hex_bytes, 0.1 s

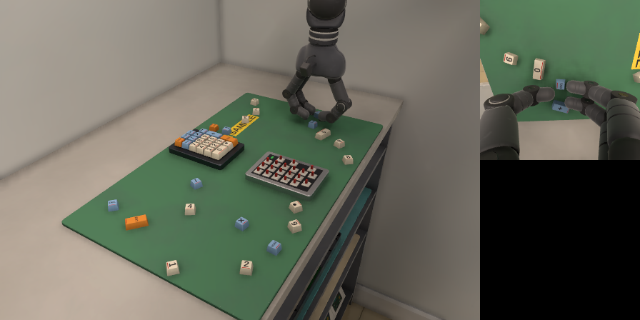R 172 432 831, 0 100 0, -79 1 62, 17, tips 0 -20 158, 15 19 160, -15 19 160. Base. Camera 458, -1 55 83, 100 1 0

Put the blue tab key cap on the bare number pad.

7FD804824800800800EA08008177FD800800800800800800800800800
